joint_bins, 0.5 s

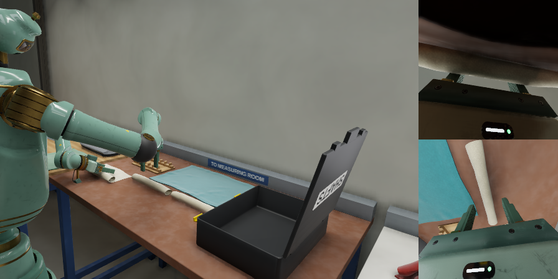R joints 69 24 -62 86 108 -127 8, 524 -137 93, -1 0 -100, -100 0 1, 59. L joints 82 26 -133 114 25 -108 -17, 484 138 21, 91 0 -42, 0 100 1, 78. Torso joints 326. Base. Camera -206 -1066 509, 75 62 -24, 65 -76 4

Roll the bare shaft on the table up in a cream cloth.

128 128 128 129 128 128 128 137 104 149 157 157 122 101 108 181 128 128 128 128
